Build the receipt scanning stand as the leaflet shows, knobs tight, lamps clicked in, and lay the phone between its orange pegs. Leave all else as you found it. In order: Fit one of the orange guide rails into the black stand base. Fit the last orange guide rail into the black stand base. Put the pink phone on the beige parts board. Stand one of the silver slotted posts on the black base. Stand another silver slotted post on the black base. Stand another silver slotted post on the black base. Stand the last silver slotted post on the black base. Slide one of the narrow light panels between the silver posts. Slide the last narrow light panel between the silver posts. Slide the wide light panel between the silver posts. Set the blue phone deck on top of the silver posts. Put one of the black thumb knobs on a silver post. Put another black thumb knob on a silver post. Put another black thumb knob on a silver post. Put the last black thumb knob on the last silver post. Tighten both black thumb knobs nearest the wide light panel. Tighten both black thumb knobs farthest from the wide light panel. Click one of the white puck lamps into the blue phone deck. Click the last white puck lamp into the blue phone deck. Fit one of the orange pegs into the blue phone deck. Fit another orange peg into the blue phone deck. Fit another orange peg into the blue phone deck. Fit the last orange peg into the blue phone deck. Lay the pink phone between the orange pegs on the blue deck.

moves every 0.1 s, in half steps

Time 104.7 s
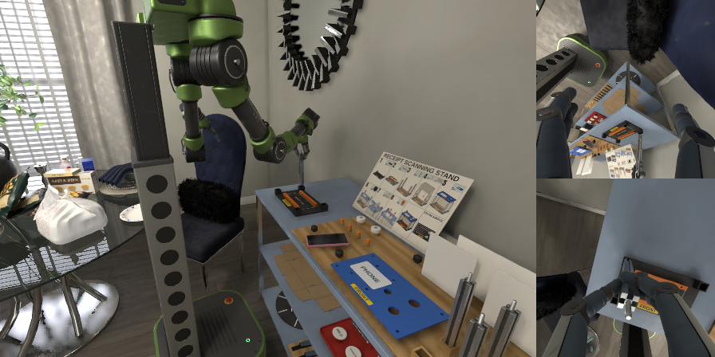C521 R545598584512597519565507424003t500488644i512502645m488516645e501564491 L415587635527594481557500582126t500575645i512426647m488426647e410583563

hold
hold
R498498496
hold
hold
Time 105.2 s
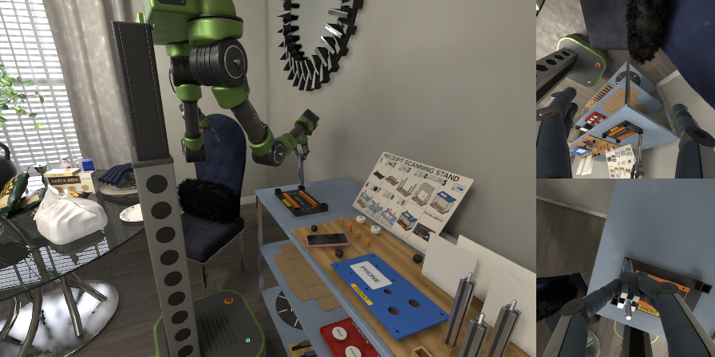C521 R544598583513597522565509425003t500488644i512502645m488516645e500566489 L415587635527594481557500582126t500575645i512426647m488426647e410583563

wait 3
R498500496
R500504497
R500508497
R500510497
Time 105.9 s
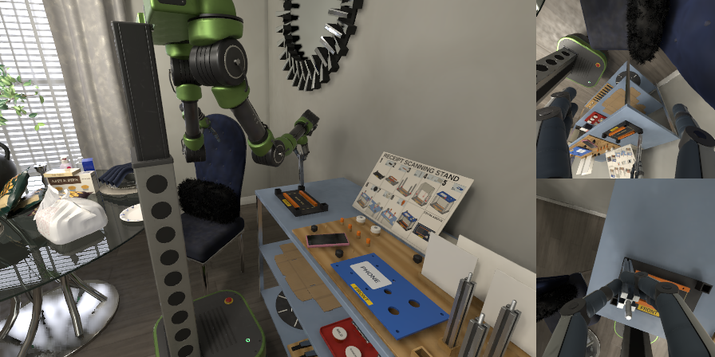C521 R544598583513597522565508425003t500488644i512502645m488516645e500566489 L415587635527594481557500582126t500575645i512426647m488426647e410583563

R500508497
R497506497
R496502496
R491500495
